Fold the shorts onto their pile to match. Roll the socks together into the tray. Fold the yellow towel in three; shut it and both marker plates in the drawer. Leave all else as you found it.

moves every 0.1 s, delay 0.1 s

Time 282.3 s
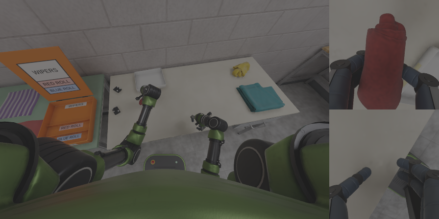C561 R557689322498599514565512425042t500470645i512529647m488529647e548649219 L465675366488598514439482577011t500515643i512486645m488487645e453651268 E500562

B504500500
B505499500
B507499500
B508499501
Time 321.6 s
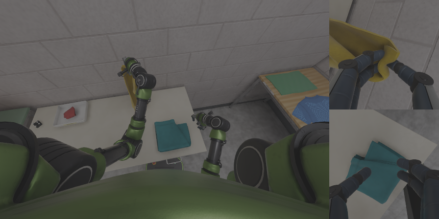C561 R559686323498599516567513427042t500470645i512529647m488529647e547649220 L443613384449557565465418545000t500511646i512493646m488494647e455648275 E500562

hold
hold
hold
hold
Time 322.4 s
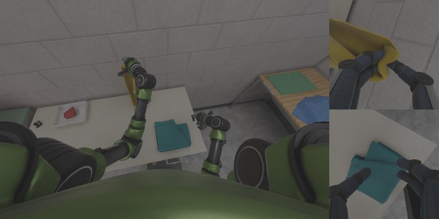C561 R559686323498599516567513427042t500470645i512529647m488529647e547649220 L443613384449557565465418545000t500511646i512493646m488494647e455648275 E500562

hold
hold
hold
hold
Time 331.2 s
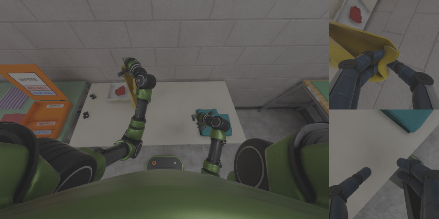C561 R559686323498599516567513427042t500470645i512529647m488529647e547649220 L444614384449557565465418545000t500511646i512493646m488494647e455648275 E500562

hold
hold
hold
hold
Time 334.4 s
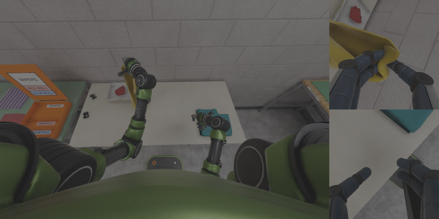C561 R559686323498599516567513427042t500470645i512529647m488529647e547649220 L444614384449557565465418545000t500511646i512493646m488494647e455648275 E500562

hold
hold
R496498502504497500500t500492500i500509500m500508500 L501499500501501500500
R493497504508494499500t500486500i500514500m500514500 L503498500501502500500
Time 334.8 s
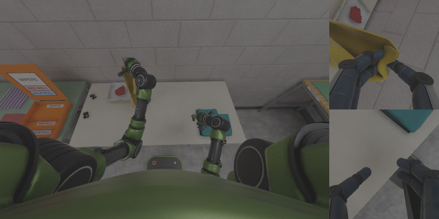C561 R558686323498599516567513427043t500469645i512529647m488529647e547649219 L444614384449557565465418545000t500511646i512493646m488494647e455648275 E500562

R490497506511492499500 L504498501501503500500
R489497506511491499500t500493500 L505497500501504501500
R489497507512491499500 L504497500501504501500
R489497507512491499500 L505497501502504501500
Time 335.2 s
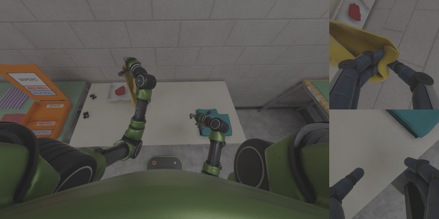C561 R555685326497596528574521436069t500456645i512542647m488542647e547648216 L445613385452556567468417546000t500511646i512493646m488494647e455649274 E500562

R488497507513491499500 L505497501502503500500
R488496508513490499500 L505498501502504500500
R488496508513490499500 L505497501502504500500
R488496508514489499500 L505497502502504501500
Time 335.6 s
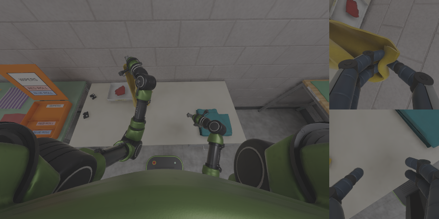C561 R551684329494591542581529449070t500456645i512543647m488543647e547647214 L447612386455554571470416545000t500511646i512493646m488494647e455649273 E500562

R487496508515489498500 L506497502501504501500
R487496509515489498500 L506497502501505501500
R486496510515488499500 L506497501502505500500
R486496510516488499500 L506496501502505500500
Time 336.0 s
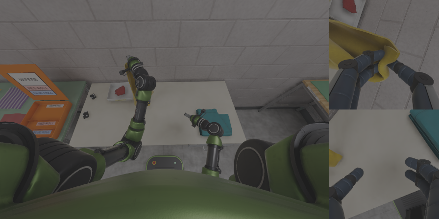C561 R546682333489582556588535467070t500456645i512543647m488543647e547646212 L449611387458553574473415546000t500511645i512493646m488494647e455649273 E500562

R486496510516488499500 L507497502502505501500
R486496510517487498500 L507497502502505501500
R485496511517487499500 L507497502502505501500
R485496511517487499500 L507496502502505501500
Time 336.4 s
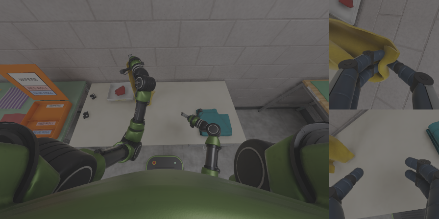C561 R541681337481570569592537488070t500456645i512543647m488543647e547647213 L452611388462551577477414545000t500511645i512493646m488494647e454649272 E500562

R485496511517487499500 L507496502502505501500
R486496511517487498500 L507497502502505500500
R486496511516487498500 L506497502502505500500
R486496512516487498500 L506497502502505501500
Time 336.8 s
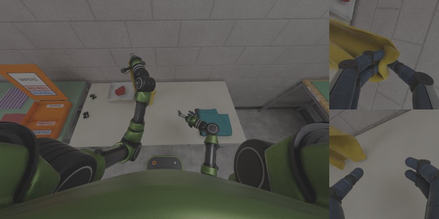C561 R535679342470555578593536511070t500456645i512543647m488543647e548648217 L455610390467549581480413545000t500511645i512493646m488494647e454650272 E500562

R486497511516487498500 L506497502502505501500
R486496511516487499500 L507497502502505501500
R486496511516488499500 L507496502502505501500
R487496511515488499500 L506496501502505501500
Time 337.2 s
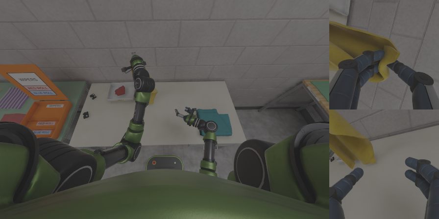C561 R529677347456537582589529534070t500456645i512543647m488543647e550650224 L458609391472547584484412544000t500511645i512493646m488494647e454650271 E500562

R487497510515489498500 L506496501502505501500
R488497510514489498500 L506497501502505500500
R488497509513489499500 L506497501502504500500
R489496510513489499500 L505497501501504500500
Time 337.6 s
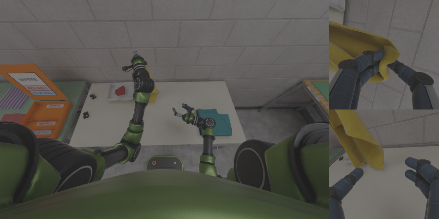C561 R525676350447525581585521549070t500456645i512543647m488543647e552652231 L460608392476545586487411543000t500511645i512493646m488494647e453650271 E500562

R489497509512490499500 L505497501501504501500
R489497509512490499500 L505497502501504501500
R489497508512491499500 L504497501502504501500
R490496508512491498500 L504498501502504500500
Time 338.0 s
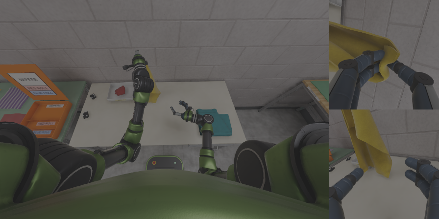C561 R521675354437514577578511562070t500456645i512543647m488543647e554653240 L462607393479544587490410543000t500510645i512493646m488494647e453650271 E500562

R490497508511491498500 L504498500502504500500
R491497508510492499500 L504498500501503500500
R494498505507494499500 L503498500
L501498500
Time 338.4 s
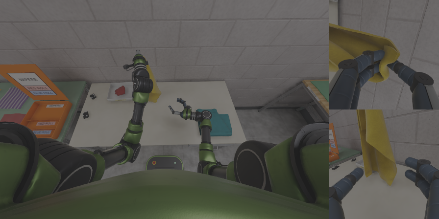C561 R517674357430504571571501570070t500456645i512543647m488543647e556653247 L463607394483542589491409541000t500510645i512493646m488494647e453650270 E500562

hold
R499499498500500500500
hold
hold
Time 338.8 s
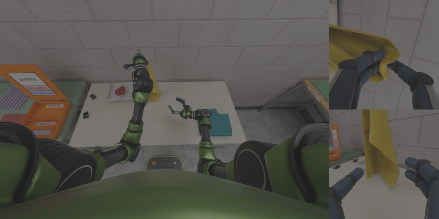C561 R517674357428504570570500572070t500456645i512543647m488543647e556653247 L464606394483542589492409541000t500510645i512493646m488494647e453650270 E500562

hold
hold
hold
hold
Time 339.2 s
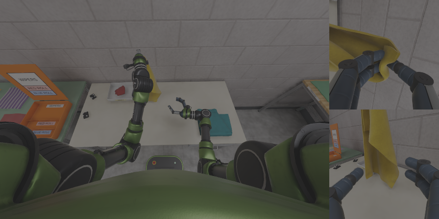C561 R517674357429504570570500572070t500456645i512543647m488543647e556653247 L464606394483542589492409541000t500510645i512493646m488494647e453650271 E500562

hold
hold
hold
hold
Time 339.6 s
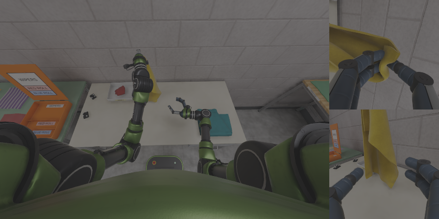C561 R517674357429504570570500572070t500456645i512543647m488543647e556653247 L464606394483542589492409541000t500510645i512493646m488494647e453650271 E500562

hold
hold
hold
hold
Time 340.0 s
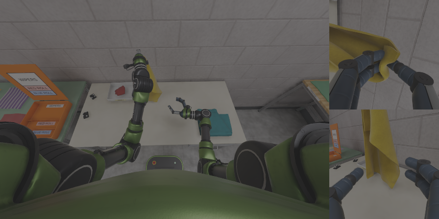C561 R517674357429504570570500572070t500456645i512543647m488543647e556653247 L464606394483542589492409541000t500510645i512493646m488494647e453650271 E500562

hold
hold
hold
hold
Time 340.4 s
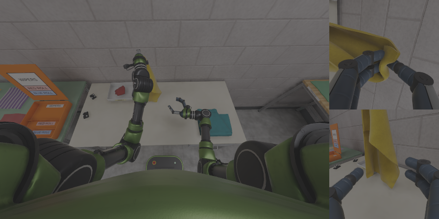C561 R517674357429504570570500572070t500456645i512543647m488543647e556653247 L464606394483542589492409541000t500510645i512493646m488494647e453650271 E500562

hold
hold
hold
hold
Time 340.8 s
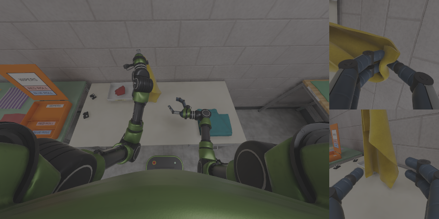C561 R517674357429504570570500572070t500456645i512543647m488543647e556653247 L464606394483542589492409541000t500510645i512493646m488494647e453650271 E500562

hold
hold
hold
hold
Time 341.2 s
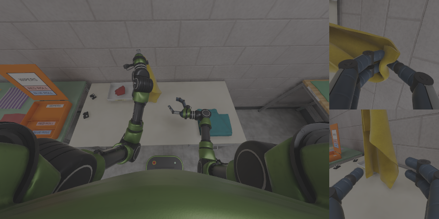C561 R517674357429504570570500572070t500456645i512543647m488543647e556653247 L464606394483542589492409541000t500510645i512493646m488494647e453650271 E500562

hold
hold
hold
hold
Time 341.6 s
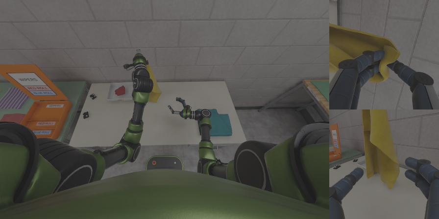C561 R517674357429504570570500572070t500456645i512543647m488543647e556653247 L464606394483542589492409541000t500510645i512493646m488494647e453650271 E500562

hold
hold
hold
hold
